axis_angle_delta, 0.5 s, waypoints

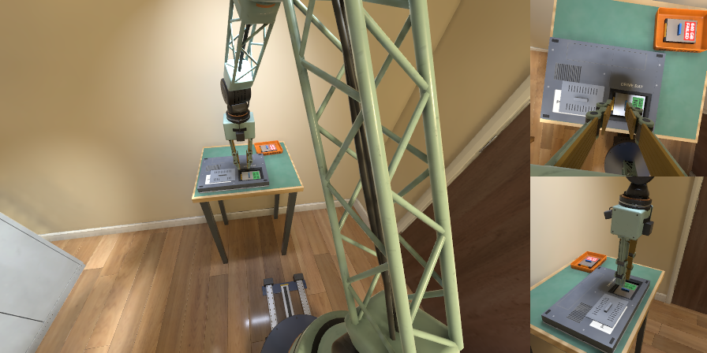R 744 207 102, 7 0 -100, 0 -100 0, 34. Camera 62 198 628, 73 -10 -67, -14 -99 0

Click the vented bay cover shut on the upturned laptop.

position: 0.2 10.6 1.0; rotation: -0.01 -1.00 0.01 16.9; gripper: 6.0
